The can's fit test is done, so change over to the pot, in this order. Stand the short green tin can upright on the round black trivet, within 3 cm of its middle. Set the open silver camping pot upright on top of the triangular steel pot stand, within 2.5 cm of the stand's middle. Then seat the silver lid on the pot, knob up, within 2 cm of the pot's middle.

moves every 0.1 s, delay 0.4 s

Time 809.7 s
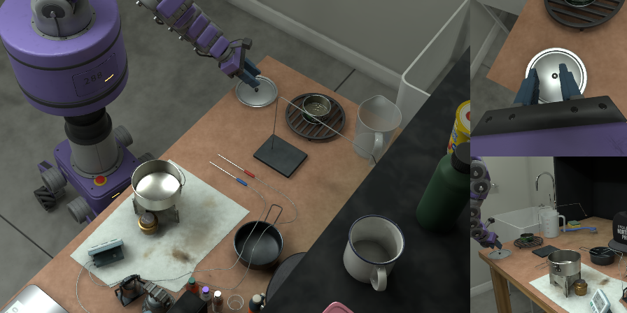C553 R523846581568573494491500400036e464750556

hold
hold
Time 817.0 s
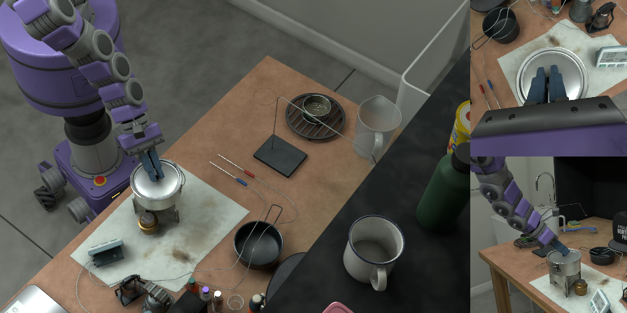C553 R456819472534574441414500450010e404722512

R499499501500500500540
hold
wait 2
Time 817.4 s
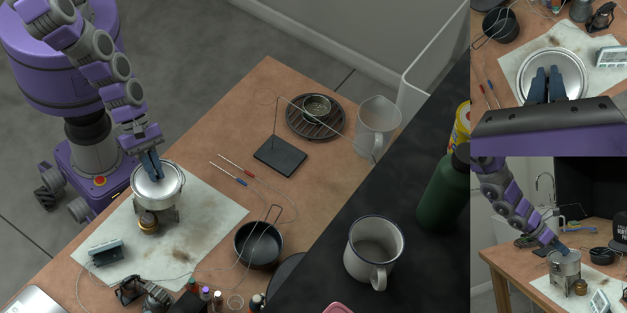C553 R456819472534574442414500450010e404722512

hold
hold
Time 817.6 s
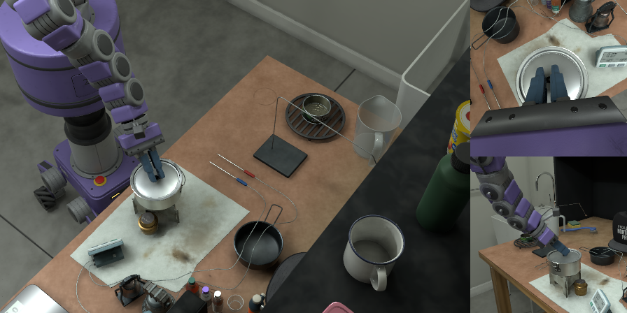C553 R456820472534574442413500450017e404722512

R500498501
R500492501
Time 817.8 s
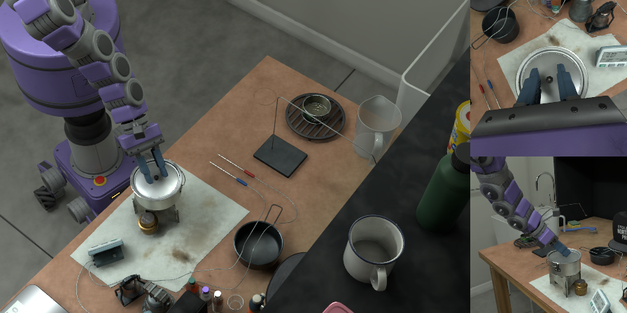C553 R456820472534574442414500450035e404722512

R499484501
R497475504
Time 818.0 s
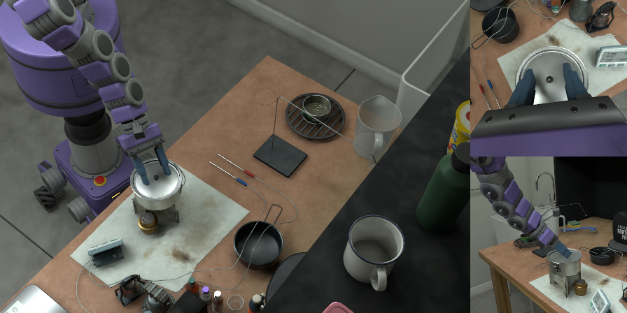C553 R456820472534574442414500450050e404722512

R495467509
R494465513
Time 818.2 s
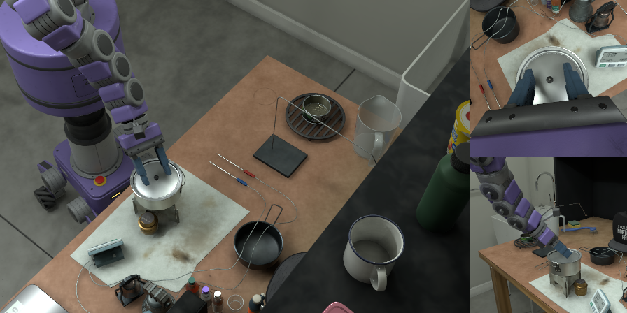C553 R456819472534574442414500450050e404722512

R493470514e499470521
R494477510e500477517
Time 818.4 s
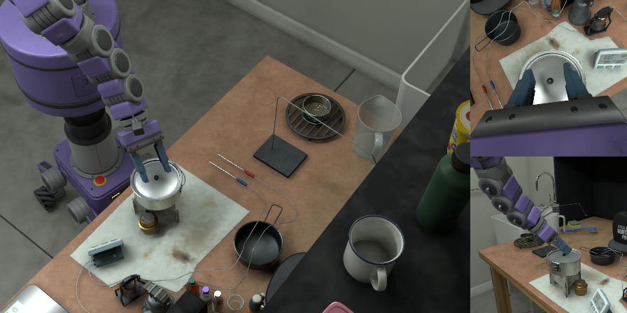C553 R456815472534574441413500450050e404718514

R495484508e499484512
R497490505
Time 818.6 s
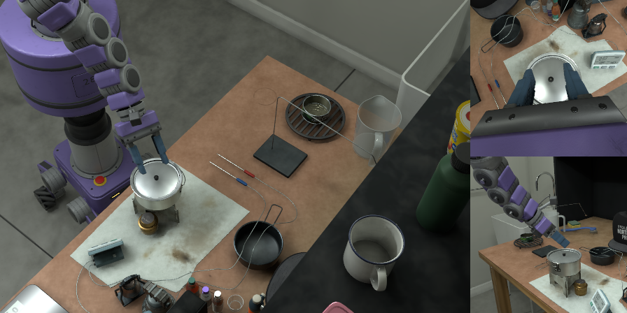C553 R455807474534573441413500450050e403712517

hold
hold
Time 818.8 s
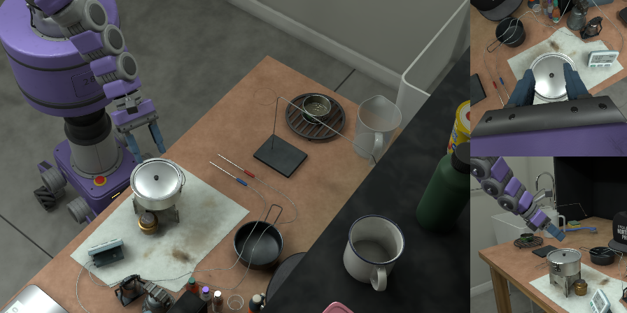C553 R453801477534573441413500450050e402705522

hold
hold
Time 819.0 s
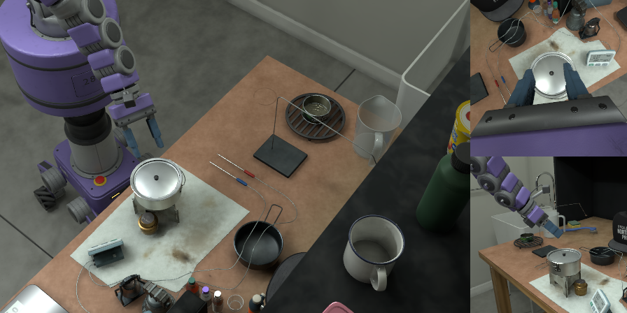C553 R452799478534574441413500450050e401701525

hold
hold
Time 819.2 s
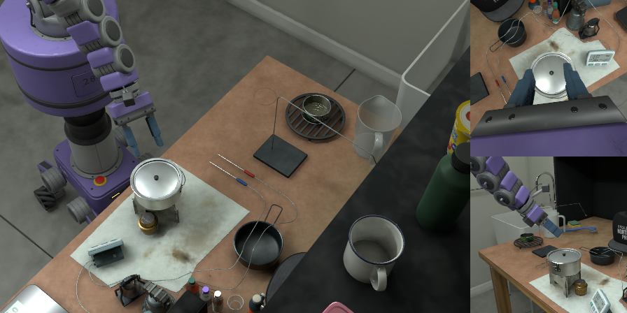C553 R452798478534574442413500450050e401700526

R500499502
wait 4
R500498501
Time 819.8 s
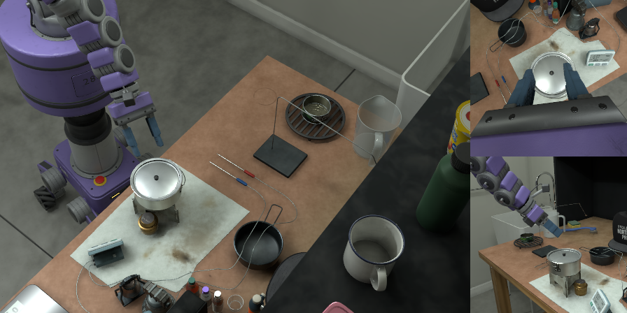C553 R452798478534574442413500450050e401701526

hold
hold
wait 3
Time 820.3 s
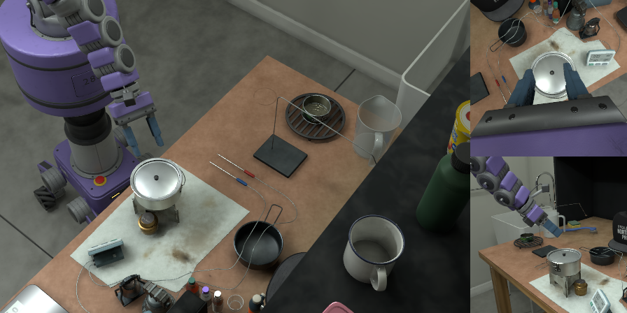C553 R453798478534574442413500450050e402700526

hold
hold
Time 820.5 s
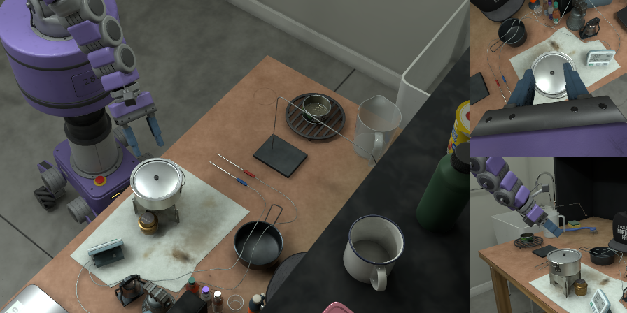C553 R453798478534574442413500450050e402700526

hold
hold
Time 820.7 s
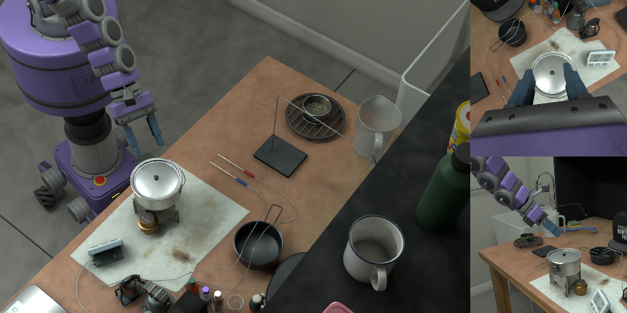C553 R453798478534574442413500450050e402700526

hold
hold
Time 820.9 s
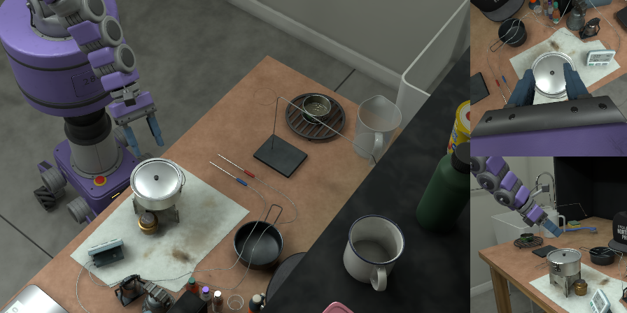C553 R453798478534574442413500450050e402700526

hold
hold
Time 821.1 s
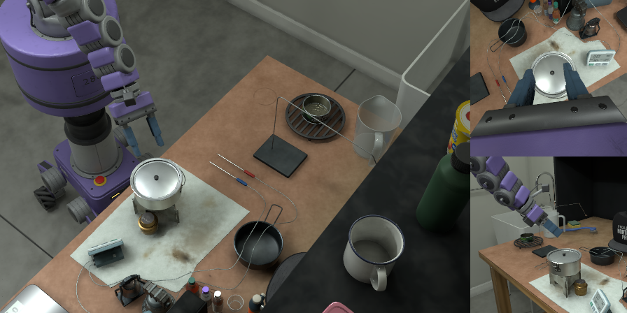C553 R453798478534574442413500450050e402700526

done
